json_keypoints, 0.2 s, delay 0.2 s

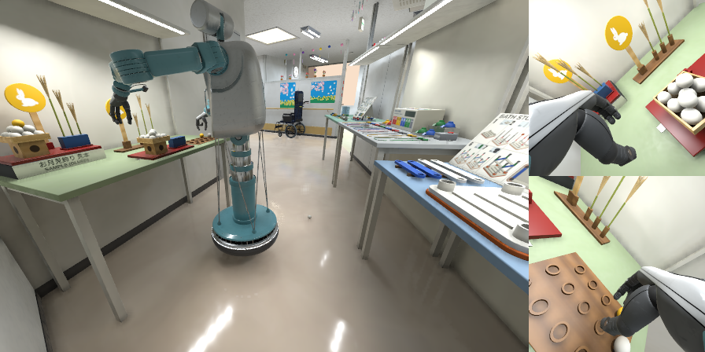R 366 -446 831, 0 0 -100, 98 -18 0, 25, tips 15 19 125, 15 74 126, 7 44 74. L 536 187 953, 0 -1 -100, -94 35 0, 56, tips 15 -11 124, 21 -82 125, 4 -82 125. Base. Camera -155 1148 1036, 1 -93 -37, -100 -1 -1
{"right": {"points": [365.7, -446.5, 950.9, 344.1, -442.2, 830.8, 388.2, -450.3, 831.0], "thumb": [15.2, 19.4, 124.5], "index": [15.4, 74.4, 125.7], "middle": [6.5, 43.9, 74.5]}, "left": {"points": [536.0, 188.0, 1072.5, 500.0, 200.3, 952.5, 571.2, 173.4, 952.5], "thumb": [15.3, -10.7, 124.3], "index": [20.9, -81.9, 125.5], "middle": [4.5, -81.7, 125.0]}, "base": [0.0, 0.0, 0.000]}

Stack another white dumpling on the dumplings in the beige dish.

{"right": {"points": [340.7, -523.2, 929.6, 319.8, -516.1, 809.6, 362.0, -530.9, 809.7], "thumb": [15.3, 19.1, 124.5], "index": [15.3, 74.8, 125.7], "middle": [6.5, 43.9, 74.6]}, "left": {"points": [535.9, 187.9, 1072.3, 499.7, 200.3, 952.3, 571.3, 173.3, 952.3], "thumb": [15.4, -10.2, 124.2], "index": [20.9, -81.7, 125.5], "middle": [4.5, -81.6, 124.9]}, "base": [0.0, 0.2, 0.000]}
